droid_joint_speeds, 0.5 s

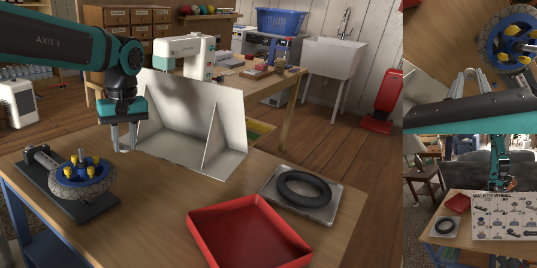R joints -33 -7 113 0 75 -55, 488 280 124, -1 -1 -100, -100 3 1, 29. Camera 337 -352 488, 45 77 -45, 88 -47 7

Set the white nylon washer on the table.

[0.04, 0.20, 0.09, 0.00, -0.31, -0.28, 1.00]
